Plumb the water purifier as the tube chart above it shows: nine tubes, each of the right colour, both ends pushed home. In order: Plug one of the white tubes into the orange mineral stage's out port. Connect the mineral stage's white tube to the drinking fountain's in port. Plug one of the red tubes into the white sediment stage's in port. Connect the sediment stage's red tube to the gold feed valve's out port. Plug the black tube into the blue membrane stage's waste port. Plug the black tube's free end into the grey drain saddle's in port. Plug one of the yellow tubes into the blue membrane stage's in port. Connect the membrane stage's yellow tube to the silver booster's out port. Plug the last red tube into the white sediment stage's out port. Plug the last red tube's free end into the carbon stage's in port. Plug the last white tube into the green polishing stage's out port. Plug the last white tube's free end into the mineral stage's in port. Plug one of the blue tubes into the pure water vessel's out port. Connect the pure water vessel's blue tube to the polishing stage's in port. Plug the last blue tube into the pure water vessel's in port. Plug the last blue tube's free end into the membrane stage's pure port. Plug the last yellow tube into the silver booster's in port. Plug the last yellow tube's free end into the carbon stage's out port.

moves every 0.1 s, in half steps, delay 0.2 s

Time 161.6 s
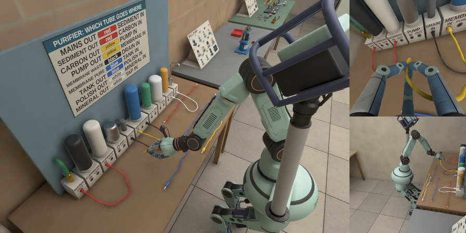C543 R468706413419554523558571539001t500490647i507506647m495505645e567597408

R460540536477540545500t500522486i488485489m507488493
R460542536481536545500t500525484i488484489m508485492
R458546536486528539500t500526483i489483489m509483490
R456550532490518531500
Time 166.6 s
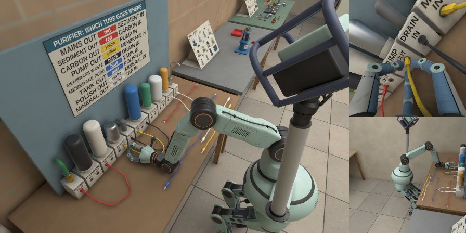C543 R438731437413512547514599500021t500482642i517509645m485510645e526643411

Rt500502501m499500501
Rt500502500m499499501
hold
hold
hold
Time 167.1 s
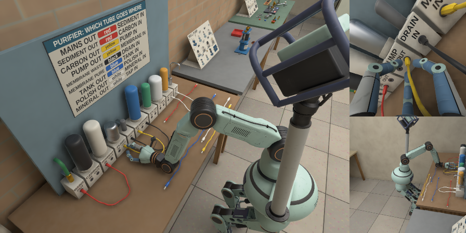C543 R437731437413512547514599500026t500479646i518511647m482510647e526642411

R506490498
R512478495
R519462489504498494500
R525450485509494484500
R531448484518488473500
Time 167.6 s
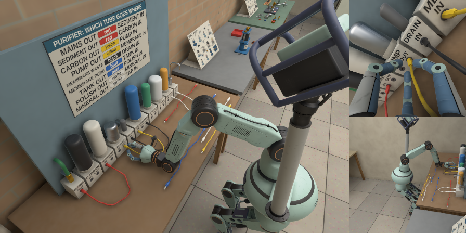C543 R439728436413512547514599501026t500479646i518511647m482510647e527640411

R533450484528482464500
R533454484535476456500
R531456484539470454500
R531458486541468456500
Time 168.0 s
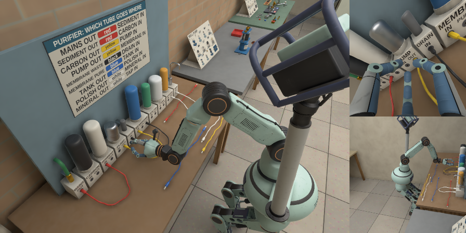C543 R447716431412527539538589524026t500479646i518511647m482510647e540620411

R531462492542466458500
R530472506544466460500
R527482522546464459500
R524494539548464459500
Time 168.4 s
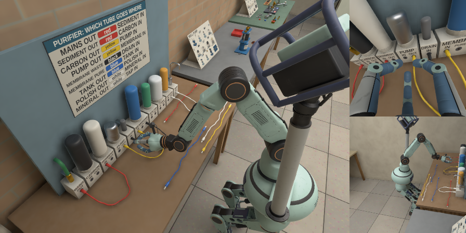C543 R453709429414542530551565556026t500479646i518511647m482510647e550609412

R523500551548464459500
R523502555544462458500
R521504555540462460500
R523504557536464464500
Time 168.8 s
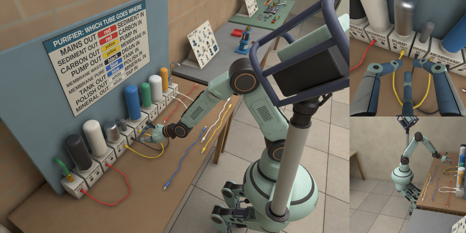C543 R459708439424559525543519588026t500479646i518511647m482510647e560602417

R523504555528466466500
R521504555520472467500
R521504557514476471500
R523506557512478471500
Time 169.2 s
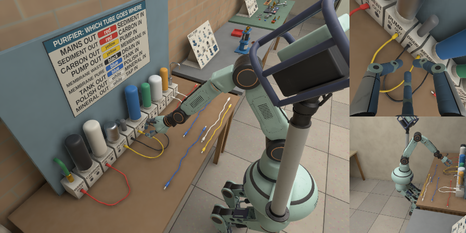C543 R464709451435573521520489597026t500479646i518511647m482510647e563601421

R523506557510476472500
R523506557512468471500
R521506557516460469500
R521506557518454469500
